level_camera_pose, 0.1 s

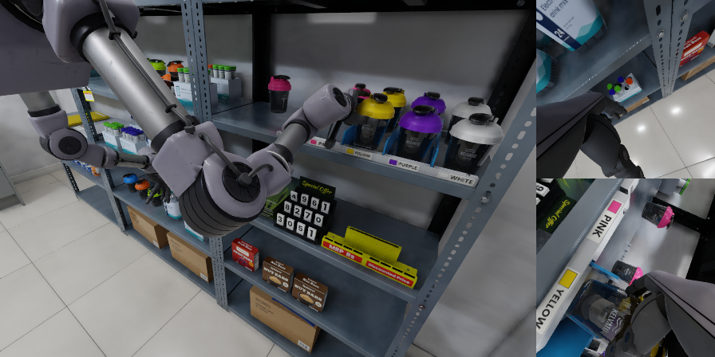R 289 182 662, 95 23 20, -20 0 98, 77, tips 15 1 125, 25 92 126, 5 96 125, -15 98 122, -37 90 109. L -489 671 923, -29 87 -40, -35 -49 -80, 96, tips 15 12 123, 26 -105 124, 5 -106 125, -16 -106 122, -40 -102 103. Base. Camera 1529, 2 50 87, 100 -3 0
R572546415595523520480500598077t500500500i500500500m500500500r500500500l500500500 L378668481471587460465451420096t500500500i500500500m500500500r500500500l500500500 B500500500

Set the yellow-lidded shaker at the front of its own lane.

R572546415595523520479500598062t500518501i500491501m500494500r500496500l500499501
